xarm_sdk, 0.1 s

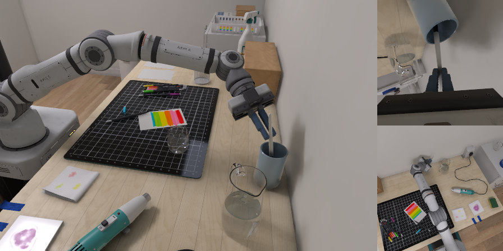R 902 -96 194, 53 -70 -48, 84 40 35, 8. Camera 801 -666 590, -15 81 -57, 98 19 1
arm.set_servo_cartesian([902.4, -96.1, 194.3, 143.5, 53.5, 84.7])
arm.set_gripper_position(58)

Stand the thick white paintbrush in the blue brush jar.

arm.set_servo_cartesian([904.1, -93.0, 171.3, 143.5, 53.5, 84.8])
arm.set_gripper_position(0)
